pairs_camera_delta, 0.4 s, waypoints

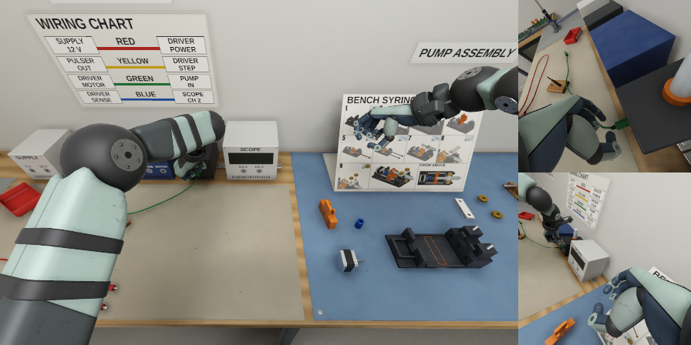R 237 -64 511, -40 77 51, -43 -64 63, 11, tips 14 23 90, 15 56 91, 5 37 63, -9 34 55. L -199 0 702, 24 38 89, 91 -41 -7, 12, tips 14 -22 90, 14 -57 92, 5 -36 62, -9 -34 55. Base. Head 0 45. Camera 569, 0 -70 -71

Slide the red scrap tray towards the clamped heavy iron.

R: position x=+0 y=+0 z=+0 rotation rx=+0.0 ry=+0.1 rz=+0.0 grip=+1 thumb thumb_x=+0 thumb_y=+0 thumb_z=+0 index index_x=+0 index_y=-1 index_z=+0 middle middle_x=+1 middle_y=+0 middle_z=+0 ring ring_x=+0 ring_y=+0 ring_z=+0 | L: position x=+26 y=+22 z=-62 rotation rx=-2.6 ry=+9.4 rz=+23.2 grip=-1 thumb thumb_x=+0 thumb_y=+0 thumb_z=+0 index index_x=+0 index_y=+0 index_z=+0 middle middle_x=+0 middle_y=+0 middle_z=+0 ring ring_x=+0 ring_y=+0 ring_z=+0 | base forward=+0 left=+0 turn_left=+0.0
